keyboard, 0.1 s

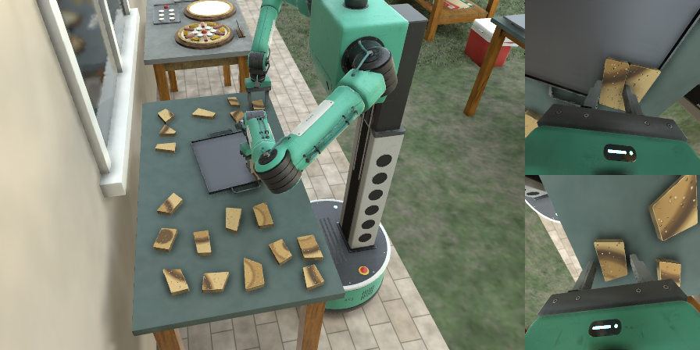R -28 1014 1605, 0 100 0, -99 0 -16, 65. L -31 1007 1151, 0 100 1, 84 0 54, 41. Base. Camera 1039, -1 67 74, 100 1 0

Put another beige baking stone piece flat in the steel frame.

R> f1 x40 L> z40
